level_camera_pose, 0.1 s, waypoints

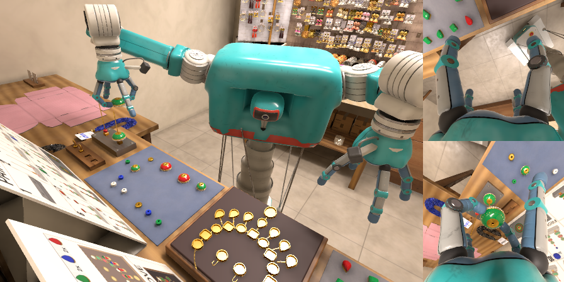R -254 278 625, 1 100 -1, -72 0 -70, 34, tips 0 -24 111, 81 0 120, 0 23 111, -83 0 119. L 301 310 343, 0 100 1, -97 0 25, 126, tips 0 73 123, 73 0 123, 0 -73 123, -73 0 123. Base. Camera 431, 2 53 85, 100 -3 0
R437569406501600499428500430034t500500500i500500500m500500500r500500500 L575578336500600501403500525126t500500500i500500500m500500500r500500500 B500500500

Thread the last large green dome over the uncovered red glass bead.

R427569413500600499462499408020t500503498i504500497m500494498r498500498 L575578336500600500403500525126
